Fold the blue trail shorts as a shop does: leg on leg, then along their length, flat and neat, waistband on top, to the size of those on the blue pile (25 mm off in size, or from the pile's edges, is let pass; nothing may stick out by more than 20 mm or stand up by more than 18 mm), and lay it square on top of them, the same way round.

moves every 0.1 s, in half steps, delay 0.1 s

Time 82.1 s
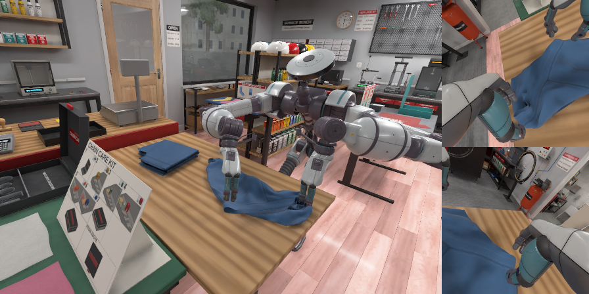C523 R518627433500600500492500400052t521522653i530595655m506594654e490588569 L591619431519591537542458581062t521483653i530401654m506401655e706575434

R500522502 L504518509
R502526502 L504522509
R500526502 L504522509
R500526502 L506522509
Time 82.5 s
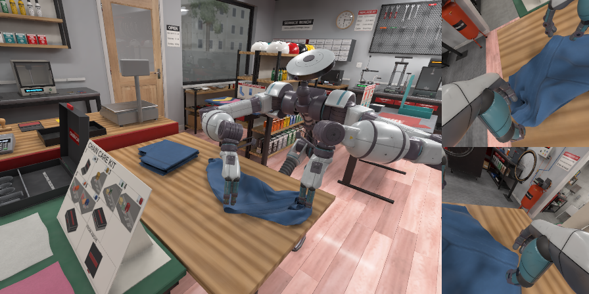C523 R518631433500600500492500400052t521522653i530595655m506594654e490590570 L592623432519591537542458581062t521483653i530401654m506401655e707576434

R500524502 L506522509
R502524502 L504522509
R500524502 L504520509
R500520502 L504516507
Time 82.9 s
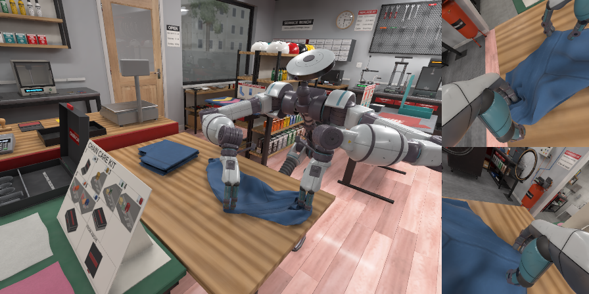C523 R518637434500600500492500400052t521522653i530595655m506594654e490593571 L593628435519591537542458581062t521483653i530401654m506401655e709578435

R500512502 L503512504
R500504500 L500506502
hold
hold
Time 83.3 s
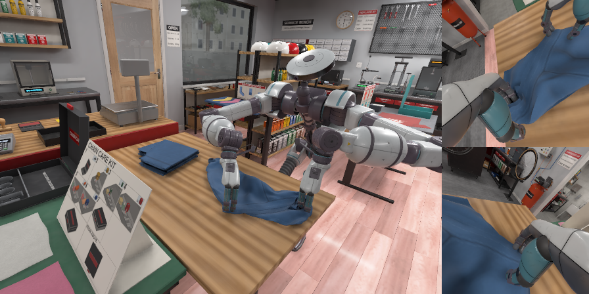C523 R518639434500600500492500400052t521522653i530595655m506594654e490594571 L593630435519591537542458581062t521483653i530401654m506401655e710579435

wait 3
R500504500t500502500i500497499m500498500 Lt500497500i500502500m500503500
R500506500t500505500i500494500m500495500 Lt500494500i500505500m500505500
R500506500 Lm500505500
Ri500495500m500496500 Lt500496500i500505500m500505500
Rt500504500i500494500m500496500 Lt500497500i500504500m500505500
